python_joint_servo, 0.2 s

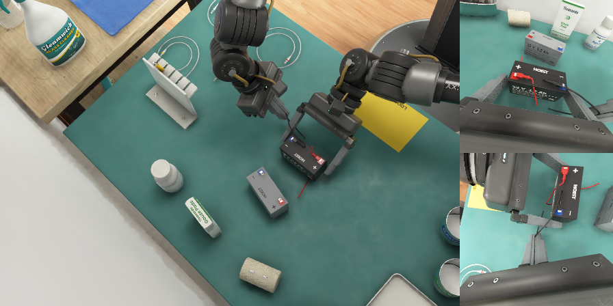R joints 93 6 -125 48 -46 49 36, 650 -88 873, -17 44 -88, 93 35 0, 0. L joints 65 9 -87 82 -34 -72 119, 678 11 855, 83 1 -56, 1 -100 0, 110. Torso joints 715. Camera 951 251 1831, -15 -35 -92, -69 71 -15
right.servo_j([1.620, 0.110, -2.187, 0.830, -0.811, 0.860, 0.636])
right.gripper.move(0.000)
left.servo_j([1.136, 0.149, -1.512, 1.436, -0.591, -1.262, 2.083])
left.gripper.move(0.110)
torso.move(0.715)

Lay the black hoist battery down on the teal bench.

right.servo_j([1.600, 0.107, -2.188, 0.821, -0.802, 0.849, 0.633])
left.servo_j([1.093, 0.166, -1.429, 1.537, -0.661, -1.358, 2.082])
